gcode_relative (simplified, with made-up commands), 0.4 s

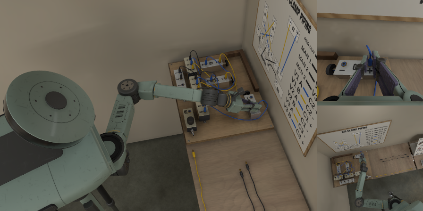R 909 5 95, 82 -30 -49, -33 -94 4, 11. Base. Camera 244 -646 1326, 19 58 -80, 88 -45 -12

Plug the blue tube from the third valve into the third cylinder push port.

G91 G1 X0.0 Y0.0 Z0.0 A0.0 B0.0 C0.0 S30.0
